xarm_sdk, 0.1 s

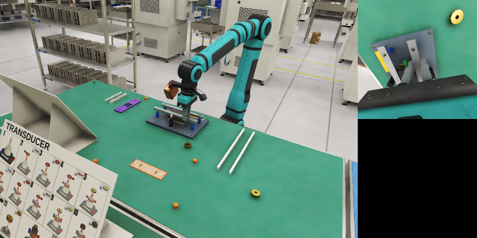R 423 -248 871, 0 -1 -100, 94 -35 0, 18. Camera 1453 -149 1460, -86 -11 -50, -16 99 6
arm.set_servo_cartesian([422.8, -248.2, 870.9, 179.8, 0.3, 69.4])
arm.set_gripper_position(135)

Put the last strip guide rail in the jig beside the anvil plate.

arm.set_servo_cartesian([422.8, -249.1, 862.9, 179.8, 0.5, 69.4])
arm.set_gripper_position(0)
